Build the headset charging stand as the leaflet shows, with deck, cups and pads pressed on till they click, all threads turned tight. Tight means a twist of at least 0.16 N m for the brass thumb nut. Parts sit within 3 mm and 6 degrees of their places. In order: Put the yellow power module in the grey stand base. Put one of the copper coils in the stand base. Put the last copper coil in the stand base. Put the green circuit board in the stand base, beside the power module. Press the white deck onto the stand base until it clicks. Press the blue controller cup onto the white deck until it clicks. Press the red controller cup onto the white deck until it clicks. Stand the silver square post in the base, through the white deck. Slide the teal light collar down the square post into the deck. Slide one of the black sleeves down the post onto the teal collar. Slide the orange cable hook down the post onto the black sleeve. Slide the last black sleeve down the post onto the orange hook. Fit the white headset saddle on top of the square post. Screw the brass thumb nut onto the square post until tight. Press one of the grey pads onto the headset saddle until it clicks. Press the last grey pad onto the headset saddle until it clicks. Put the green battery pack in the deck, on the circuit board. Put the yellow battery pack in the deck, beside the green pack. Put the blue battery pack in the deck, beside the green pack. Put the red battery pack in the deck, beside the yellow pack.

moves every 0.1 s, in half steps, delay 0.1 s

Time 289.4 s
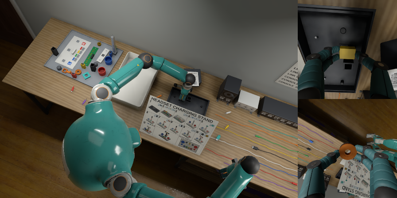C565 R616789290500600501403500478032t500475645i512526646m488523646e559744243 L581861428501600499536500593035t500526645i512474646m488474646e511778442

hold
L502500501
L501502503
L502508501
L500510500
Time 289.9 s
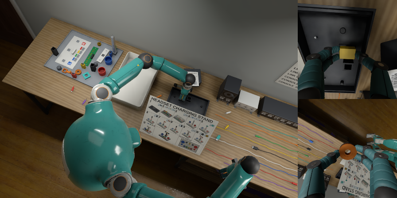C565 R616789290500600501403500478032t500475645i512526646m488523646e559744243 L581862429501600499536500593035t500526645i512474646m488474646e512779442

L500508500
hold
L500500500
hold
Lt500490497i500508498m500508498
Lt500497499i500503499m500503499
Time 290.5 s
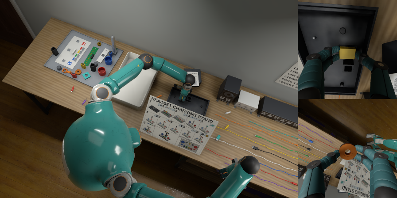C565 R616789290500600501403500478032t500475645i512526646m488523646e559744243 L581863428501600499536500593036t500527645i512474646m488474646e512780442

Lt500501500i500499500m500499500
Lt500502500i500498500m500498500
Lt500503500i500497500m500497500
hold
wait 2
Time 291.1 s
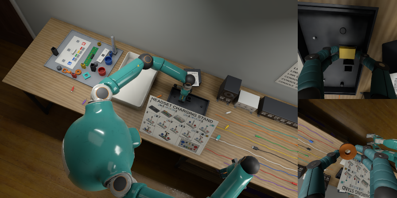C565 R616789290500600501403500478032t500475645i512526646m488523646e559744243 L581863428501600499536500593041t500529645i512471646m488471646e512780442

L499498502t500503500
L499484502
L499468502500504500500
L491456503500522500500
L480454508500542500500
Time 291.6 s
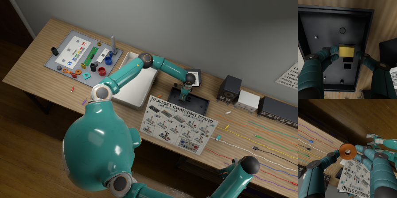C565 R616789290500600501403500478032t500475645i512526646m488523646e559744243 L581858429502600499539500592043t500531645i512471646m488471646e510776444

L474458515500556500500
L470466516502568501500e472472522
L467472517501572503500
L467472517499572502500
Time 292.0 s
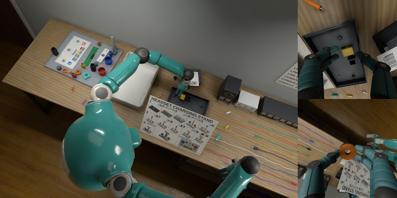C565 R616789290500600501403500478032t500475645i512526646m488523646e559743243 L575850432501600500575499567044t500531645i512471646m488471646e504770449

L465472516500572500500
L465470516500572500500
L467470517500572500500
L468470515502572501500i500499500
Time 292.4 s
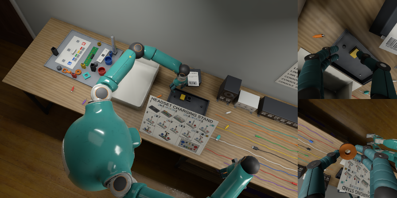C565 R616789290500600501403500478032t500475645i512526646m488523646e559744243 L567843435501600499598499519044t500531645i512471646m488471646e496767454

L467472517502574501500
L467472517499574502500
L467472517499572502500
L467470517500572500500e467480512
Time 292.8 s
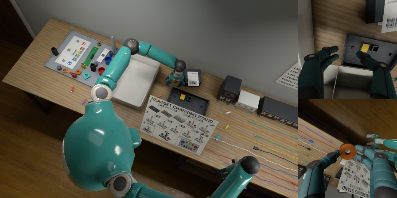C565 R616789290500600501403500478032t500475645i512526646m488523646e559744243 L560837439501600500594499465044t500531645i512470646m488471646e489764457

L465470516500574500500
L465470516500574500500
L467476517501572503500
L469478517501568503500
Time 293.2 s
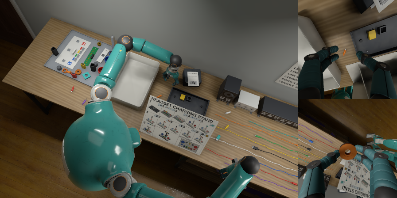C565 R616789290500600501403500478032t500475645i512526646m488523646e559743243 L553831442501600500562499422044t500531645i512470646m488471646e481761460

L475504511500552500500
L486528506500532500500
L494526504500514500500
hold
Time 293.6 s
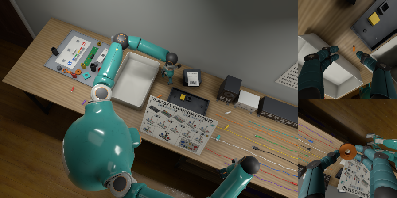C565 R616789290500600501403500478032t500475645i512526646m488523646e559744243 L548833444500600500533500406044t500531645i512470646m488471646e477762461

L500500500
L500500500500500500500
hold
hold
B500500504
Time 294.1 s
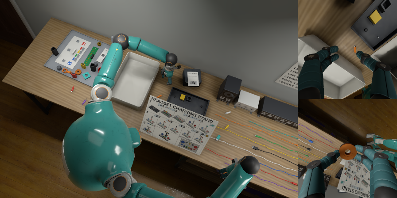C565 R616789290500600501403500478032t500475645i512526646m488523646e559743243 L548833445500600500533500405044t500531645i512470646m488471646e477762461

B500500511
B500501520
L500500500 B500501529
B500501537
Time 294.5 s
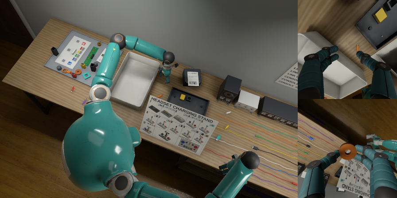C565 R617789299500600501404500472032t500475645i512526646m488523646e564743249 L542833449500600500538500407044t500531645i512470646m488471646e470762462

B500502544
B500502550
B500502557
B500502563
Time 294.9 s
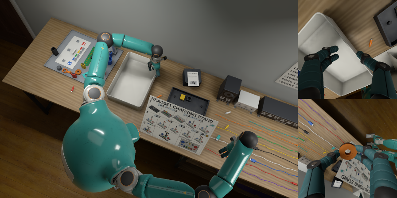C565 R619789323500600501409500458032t500475645i512526646m488523646e573743266 L522833461500600500551500414044t500531645i512470646m488471646e449762463

B500502568
B500502572
B501503576
B501503580
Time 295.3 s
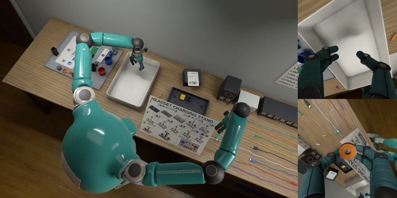C565 R615789358499600501420500440032t500475645i512526646m488523646e583743293 L491833472500600500568500427044t500531645i512470646m488471646e419762458

B500503582
B500503583
B500503583
B500503582
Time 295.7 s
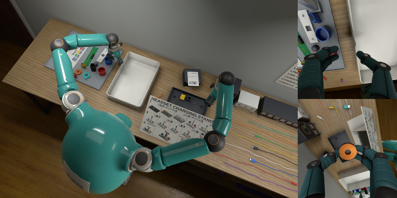C565 R602789397499600501438500422032t500475645i512526646m488523646e586743326 L453833476500600500584500446044t500531645i512470646m488471646e387762445

B500503581
B500503580
B500502576
B500502573
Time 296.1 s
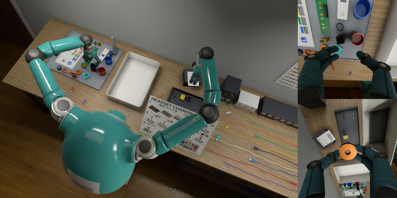C565 R580789430499600500458500409032t500475645i512526646m488523646e582743357 L416833471500600500595500468044t500531645i512470646m488471646e360762425

B500502568
B500502563
B500502557
B500502550
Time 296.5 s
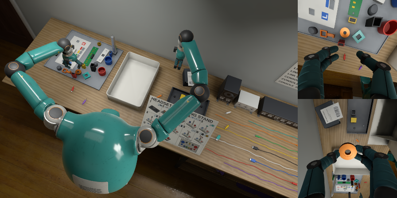C565 R557789452499600500476500403032t500475645i512526646m488523646e573743381 L389833461500600500599500487044t500531645i512470646m488471646e342762405

B500502543
B500501537
B500501529
B501501520
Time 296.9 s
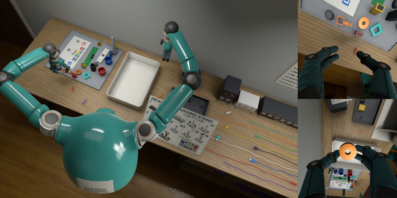C565 R542789463499600500487500401032t500475645i512526646m488523646e566743394 L374833453500600500600500498044t500531645i512470646m488471646e334762392

B501501512
L500500500
hold
hold
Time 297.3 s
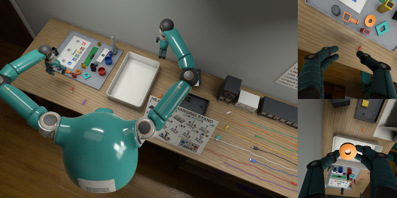C565 R539789465499600500489500401032t500475645i512526646m488523646e564743396 L371833451500600500600500500044t500531645i512470646m488471646e332762389

hold
hold
R510522490
R522546476
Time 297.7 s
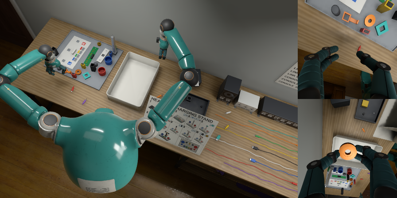C565 R539790464499600500490500401032t500475645i512526646m488523646e566744395 L371833451500600500600500500044t500531645i512470646m488471646e332762389

R533572461
R541588451498500500500
R545602445
R547606443498500500500
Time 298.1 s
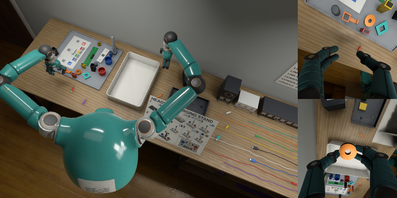C565 R548809454500600500489500401032t500475645i512526646m488523646e577750386 L371833451500600500600500500044t500531645i512470646m488471646e332762389

R547606441
R547608441498500500500t500506499i500492498e535522453
R547608441t500507498i500491497m500496499
R547606443498500500500t500506499i500492498m500497500
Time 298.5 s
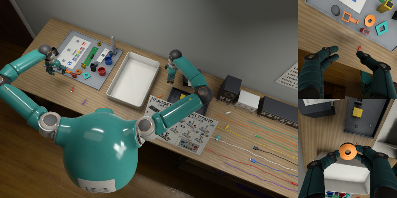C565 R558832441500600499489499401032t500475645i512525646m488523646e585756376 L371833451500600500600500500044t500531645i512470646m488471646e332762389

R545606445t500508498m500496499
R539598451t500509498i500491498
R525584467m500496499
R512564486t500510497i500490497m500495499
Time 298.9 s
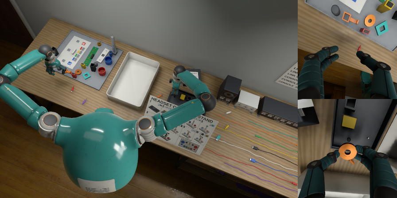C565 R566853431500600498489498401032t500475645i512525646m488523646e588761371 L371833451500600500600500500044t500531645i512470646m488471646e332762389

R504536496
Rt500508498i500491497m500496499
R500500500t500506499i500492498m500497500
hold
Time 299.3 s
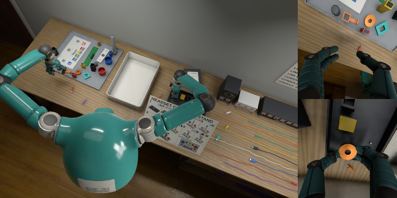C565 R566858431501600498489498401032t500475645i512525646m488523646e588763372 L371833451500600500600500500044t500531645i512470646m488471646e332762389

hold
R506508500t500507498
R512516498504500502500
R510520498
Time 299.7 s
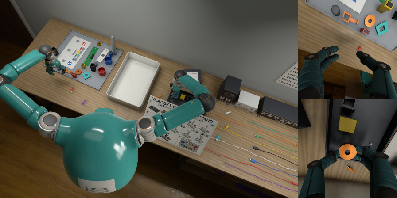C565 R567860431500600499489499401032t500475646i512525646m488523647e589764372 L371833451500600500600500500044t500531645i512470646m488471646e332762389

R504518498
R498510500e496498508
hold
hold
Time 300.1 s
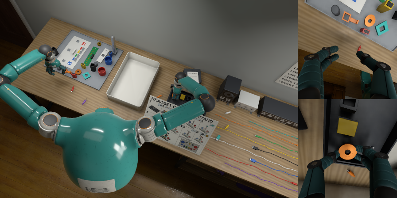C565 R568862431500600500489500401032t500475646i512525646m488523647e588764372 L371833451500600500600500500044t500531645i512470646m488471646e332762389

hold
R502502498
R502504500
R500506500
R500510500
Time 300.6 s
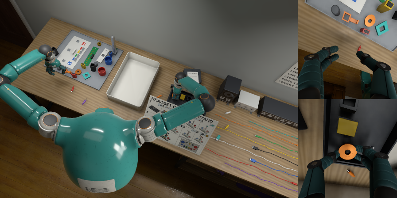C565 R568863431500600500489500401032t500475646i512525646m488523647e588764372 L371833451500600500600500500044t500531645i512470646m488471646e332762389

R500512500
R500512500
hold
R500502500
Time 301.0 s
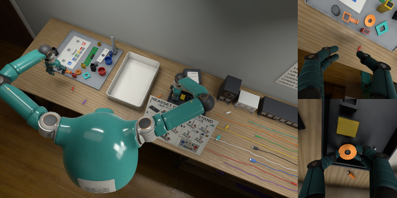C565 R568865431500600500489500401032t500475645i512525646m488523647e588765373 L371833451500600500600500500044t500531645i512470646m488471646e332762389

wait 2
Rt500504499i500496499m500498499
Rt500500501i500499500m500499500
Rt500498500i500501500m500502500
Rt500497500i500503500m500503500
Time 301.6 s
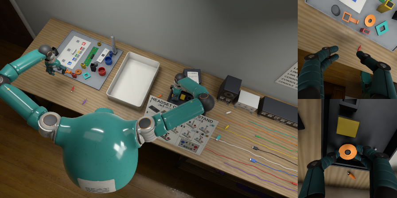C565 R568865431500600500489500401033t500474646i512526646m488523647e588765373 L371833451500600500600500500044t500531645i512470646m488471646e332762389

Rt500496500i500504500m500504500
R500502500t500494500i500506500m500507500
Rt500493500i500504500
Rt500493500i500501500
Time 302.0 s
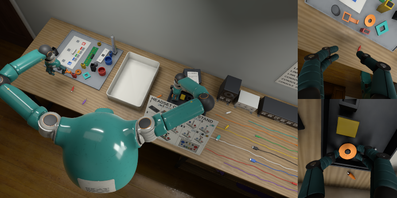C565 R568865430500600500489500401042t500471645i512531646m488529647e588765373 L371833451500600500600500500044t500531645i512470646m488471646e332762389

hold
Rt500496500
R500492500
R500476500
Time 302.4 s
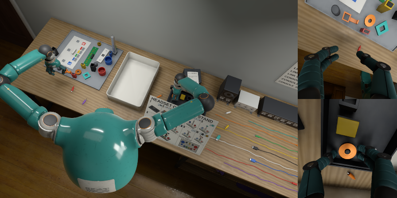C565 R568865430500600500489500401049t500465645i512531646m488531647e588765373 L371833451500600500600500500044t500531645i512470646m488471646e332762389

R500454502t500502500i500499500m500498499
R500434500t500507499i500496499m500495499
R498412502500498500500t500501500i500499500m500499500
R494392502500494500500t500501501i500501501m500502501
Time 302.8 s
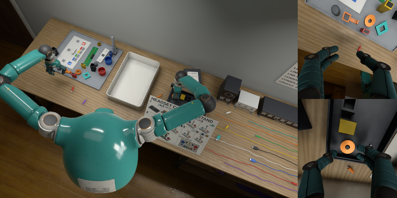C565 R568854430500600500489500401044t500468645i512529646m488529646e589760368 L371833451500600500600500500044t500531645i512470646m488471646e332762389

R478402504500476500500t500499501
R454442509498448500500m500502500
R436476515498430500500
R430490517498426502500e485496540
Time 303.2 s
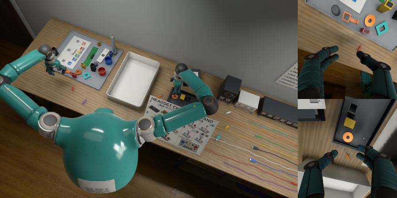C565 R561837432500600500516500401047t500467646i512531647m488531647e589757368 L371833451500600500600500500044t500531645i512470646m488471646e332762389

R430492515500426502500
R430490513500426500500
R432492513500426500500
R432492515500426502500
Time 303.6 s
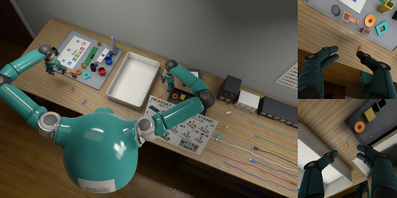C565 R546835435500600500566500425047t500467646i512531647m488531647e584757377 L371833451500600500600500500044t500531645i512470646m488471646e332762389

R430492515500426502500
R430492513500426500500e471496545
R430492513500426500500
R432490513498426502500
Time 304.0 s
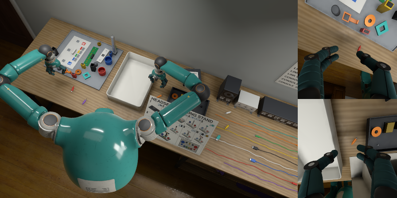C565 R531833438500600500596500471047t500467646i512531647m488531647e578756387 L371833451500600500600500500044t500531645i512470646m488471646e332762389

R432492513498426502500
R432492515500426502500
R430492515500426500500
R430492515500426500500e457498543
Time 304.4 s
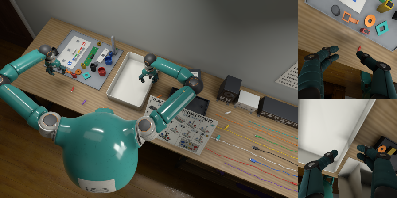C565 R516831442500600500596500526047t500467646i512531647m488531647e570758397 L371833451500600500600500500044t500531645i512470646m488471646e332762389

R430492515500424500500
R434492513500426500500
R432490513500426502500
R432492515500428502500
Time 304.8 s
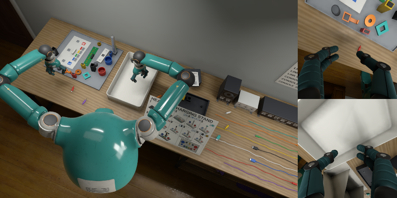C565 R501829445500600500567500574047t500467646i512531647m488531647e560759405 L371833451500600500600500500044t500531645i512470646m488471646e332762389

R430494515498426500500
R430494513498426500500e443502533
R442508511500438500500
R464530507502460500500
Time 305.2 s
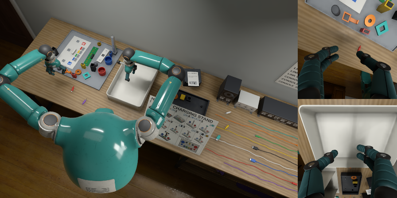C565 R486828448500600499519500598047t500467646i512531647m488531647e549760413 L371833451500600500600500500044t500531645i512470646m488471646e332762389

R482536502500480502500
R494518502500492502500
R500504502
R500500500
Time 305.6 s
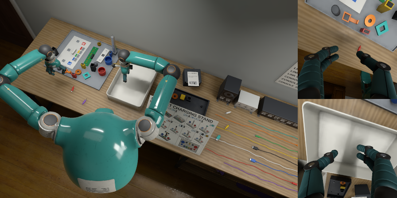C565 R483833449500600500505500600047t500467646i512531647m488531647e547763414 L371833451500600500600500500044t500531645i512470646m488471646e332762389

hold
B502502504
B507507516
B514514534
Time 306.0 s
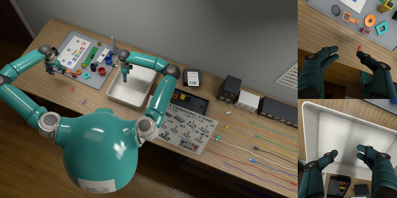C565 R481833449500600500505500600047t500467646i512531647m488531647e544763417 L369833451500600500600500501044t500531645i512470646m488471646e330762388

B521520550
B526526561
B528528566
B527528565
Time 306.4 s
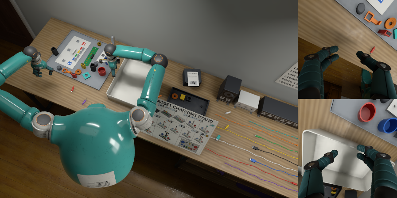C565 R453833461500600500489500599047t500467646i512531647m488531647e517763441 L342833445500600500599500517044t500531645i512470646m488471646e311762376

B524525559
B520521549
B514514533
B506506515
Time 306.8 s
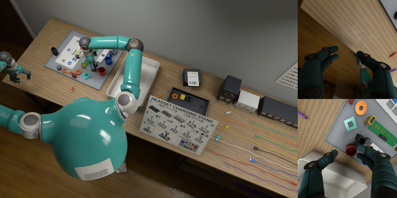C565 R420833469500600500473500596047t500467646i512531647m488531647e491763457 L313834435500600500595500533044t500531645i512470646m488471646e296762363

hold
hold
hold
hold
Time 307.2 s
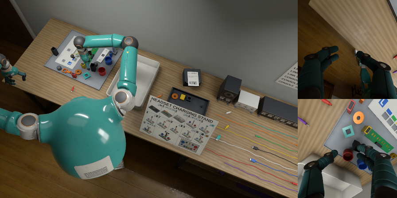C565 R418833469500600500472500596047t500467646i512531647m488531647e490763458 L312833433500600500594500534044t500531645i512470646m488471646e296762362

hold
hold
hold
R480510504500498500500t500499500i500502500m500502500
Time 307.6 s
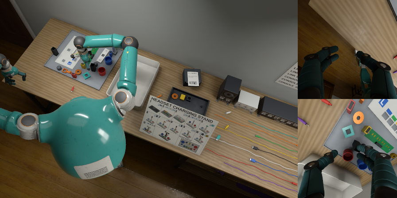C565 R418833469500600500472500596047t500467646i512531647m488531647e490763458 L312833433500600500594500534044t500531645i512470646m488471646e296762362

R457520509500496500500
R433532511500494500500
R417540514500494500500t500499500
R413548515500492500500
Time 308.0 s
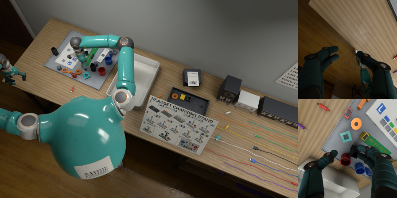C565 R407838471500600500468500595049t500467646i512533647m488533647e476768458 L312833433500600500594500534044t500531645i512470646m488471646e296762362

R420550513502492501500
R446550509
R475548504502498501500
R493530502
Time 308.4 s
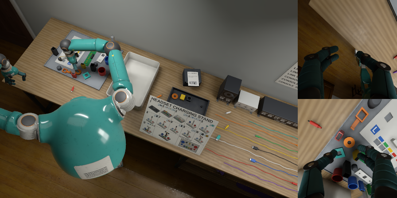C565 R393849474500600500465500594050t500466646i512533647m488533647e463776456 L312833433500600500594500534044t500531645i512470646m488471646e296762362

hold
hold
hold
R503520503499500502500
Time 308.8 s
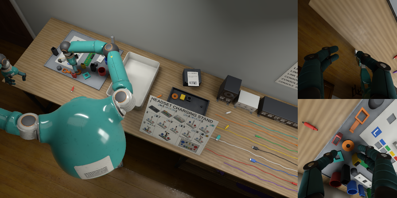C565 R392852474500600500464500593050t500466646i512533647m488533647e462777456 L312833433500600500594500534044t500531645i512470646m488471646e296762362

R506540508499500504500
R504554506
R501554503499500502500
R500546500
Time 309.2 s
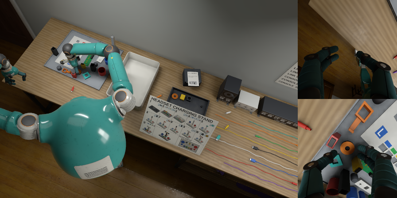C565 R393862475498600500464500593050t500466646i512533647m488533647e463783455 L312833433500600500594500534044t500531645i512470646m488471646e296762362

R501532498
R500516500
hold
hold
